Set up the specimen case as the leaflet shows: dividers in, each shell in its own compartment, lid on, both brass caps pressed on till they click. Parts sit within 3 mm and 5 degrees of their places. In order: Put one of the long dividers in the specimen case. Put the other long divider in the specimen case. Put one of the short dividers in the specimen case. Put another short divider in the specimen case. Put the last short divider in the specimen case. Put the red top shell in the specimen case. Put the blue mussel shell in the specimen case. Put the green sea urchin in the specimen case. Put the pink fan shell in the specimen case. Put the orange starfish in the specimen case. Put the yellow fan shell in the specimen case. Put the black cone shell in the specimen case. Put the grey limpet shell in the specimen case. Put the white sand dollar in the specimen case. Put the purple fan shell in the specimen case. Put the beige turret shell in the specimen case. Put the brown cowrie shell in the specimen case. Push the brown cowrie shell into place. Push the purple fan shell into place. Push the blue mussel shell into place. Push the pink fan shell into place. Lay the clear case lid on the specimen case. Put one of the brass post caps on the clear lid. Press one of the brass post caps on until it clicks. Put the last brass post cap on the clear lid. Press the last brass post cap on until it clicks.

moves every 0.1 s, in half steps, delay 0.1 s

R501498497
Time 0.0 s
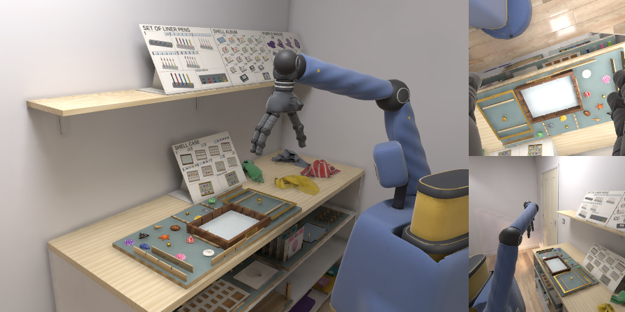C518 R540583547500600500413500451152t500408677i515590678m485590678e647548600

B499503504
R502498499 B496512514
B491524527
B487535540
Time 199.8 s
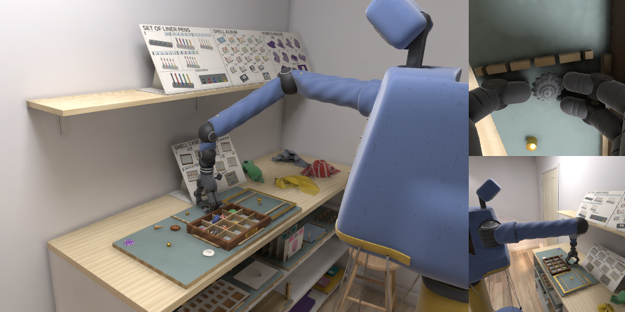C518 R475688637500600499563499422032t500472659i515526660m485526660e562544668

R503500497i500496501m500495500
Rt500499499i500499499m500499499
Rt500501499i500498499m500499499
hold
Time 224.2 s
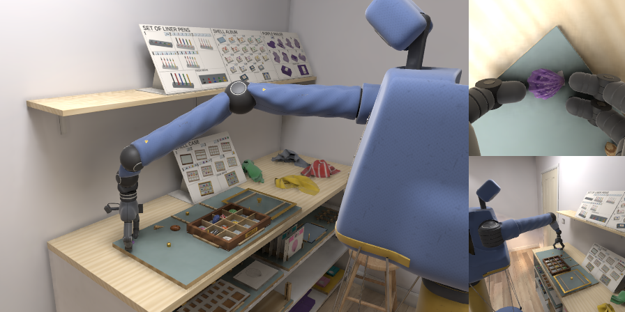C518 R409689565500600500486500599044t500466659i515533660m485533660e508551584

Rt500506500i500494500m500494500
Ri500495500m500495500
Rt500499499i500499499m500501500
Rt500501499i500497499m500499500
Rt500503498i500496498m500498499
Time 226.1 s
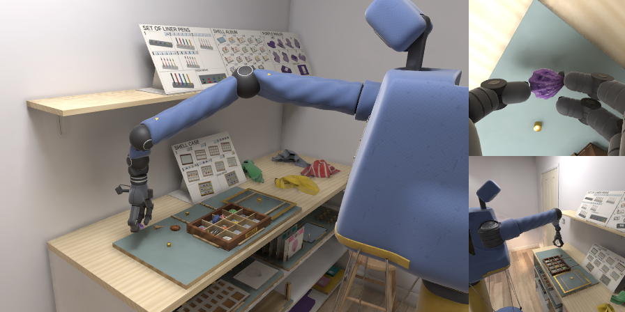C518 R421672567499600500520500598031t500471659i515528661m485521659e515539605

R606500516497580497500e546514594
R599500512497576497500e541508576
R598500511499576496500
R605502512499580496500
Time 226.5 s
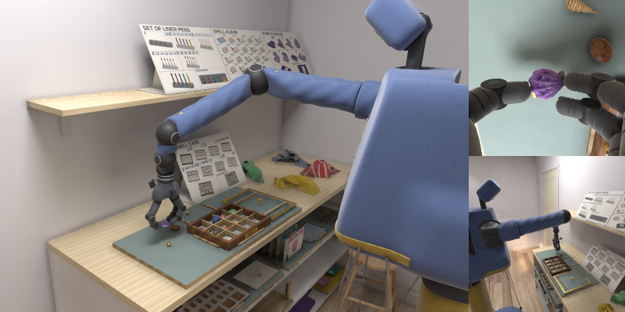C518 R444672571499600500571501570031t500471659i515528661m485521659e525539627

R609500516499584499500
R612500516499584499500
R613502515499584496500e556530568
R612500513499586496500e556524563
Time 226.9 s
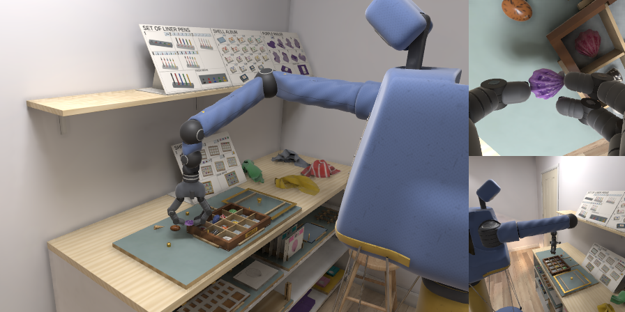C518 R467672575498600500599502517031t500471659i515528661m485521659e538545645

R611500512499586496500
R611500515500584497500
R611504515500582497500e560522555
R602508515499578499500
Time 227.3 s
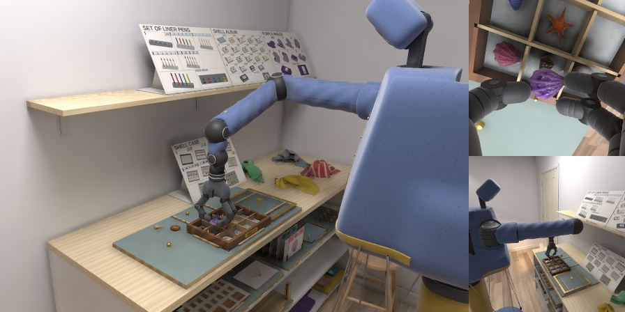C518 R490672578499600500589501455031t500471659i515528661m485521659e551550659

R586514511499566496500
R555522506499542496500
R523526500500518497500
R506518497
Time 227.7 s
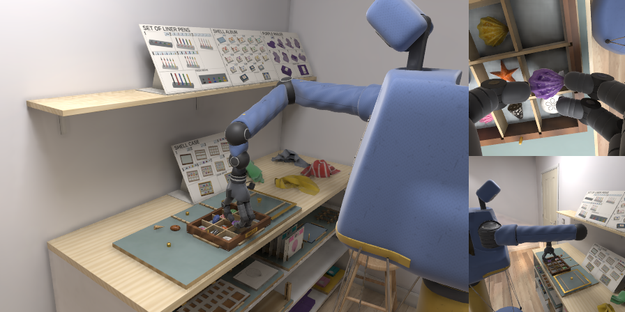C518 R508675581499600500559500419031t500471659i515528661m485521659e561556667

hold
hold
hold
hold
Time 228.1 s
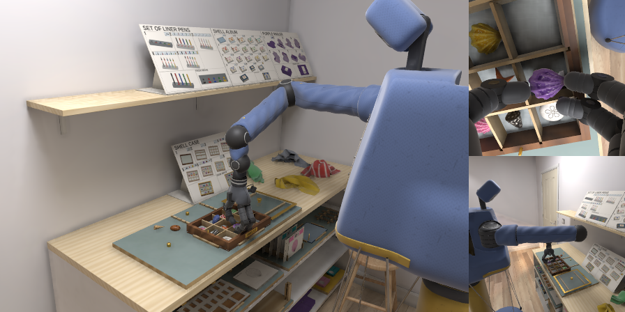C518 R509678581500600500557500418031t500471659i515528661m485521659e561557667

R500498497
R499498496
hold
hold
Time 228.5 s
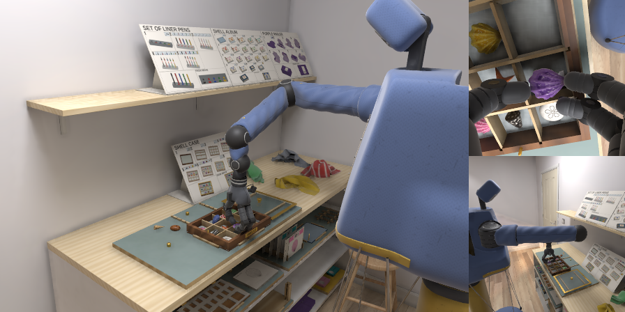C518 R509678581500600500557500418031t500471659i515528661m485521659e561557667

hold
R499502496500502500500
R497508497500504500500
hold
hold
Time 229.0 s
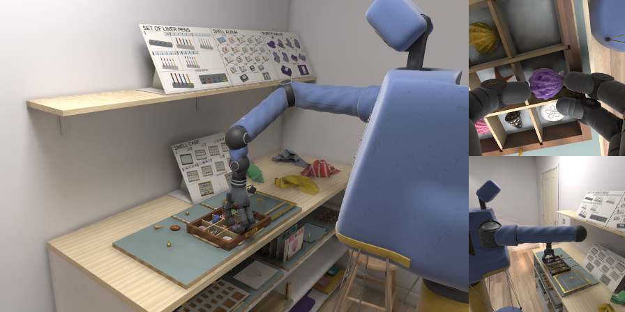C518 R508679581500600500556500417031t500471659i515528661m485521659e561558667

hold
Rt500503499i500494497
Rt500501500i500498499
Rt500499500i500501500m500501500
Rt500498500i500503500m500502500
